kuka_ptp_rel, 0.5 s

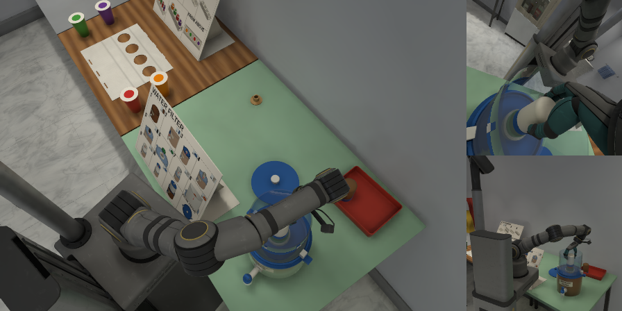R joints -94 -60 -109 78 -37 112 -147, 312 -277 250, -1 0 -100, -68 74 0, 43, tips 13 11 105, 18 67 105, 4 67 105. Torso joints 591. Base. Camera 26 -453 1199, 33 37 -87, 65 -75 -7

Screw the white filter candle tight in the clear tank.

PTP_REL {A1 20.34, A2 8.14, A3 0.40, A4 15.22, A5 20.64, A6 -31.24, A7 38.63}
GRIP(28.3)
